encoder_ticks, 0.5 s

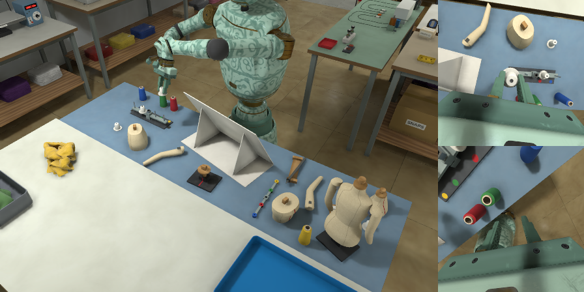R joints 26 60 -27 127 106 -125 -81, 373 -320 131, 0 0 -100, -16 -99 0, 44. L joints 111 -10 -107 76 111 -90 122, 525 -101 238, 34 5 -94, 15 -99 0, 25. Torso joints 267. Base. Camera 1212 1195 1135, -47 -59 -66, -78 63 0
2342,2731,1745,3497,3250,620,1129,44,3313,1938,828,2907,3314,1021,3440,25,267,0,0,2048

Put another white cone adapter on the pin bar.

2342,2731,1746,3497,3250,621,1129,44,3136,1821,764,2706,3202,1065,3503,0,267,0,0,2048
